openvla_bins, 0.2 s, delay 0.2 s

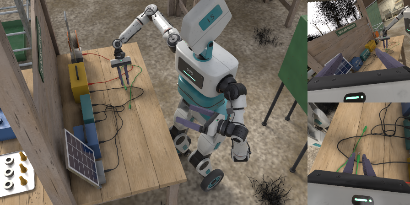R -187 -127 2166, 18 95 23, -95 23 -20, 27. L 146 50 1511, -85 -32 42, 52 -39 76, 128. Base. Camera 1592, 0 -66 -75

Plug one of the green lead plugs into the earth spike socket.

128 134 135 128 128 128 44 128 128 128 128 128 128 255 128 128 128
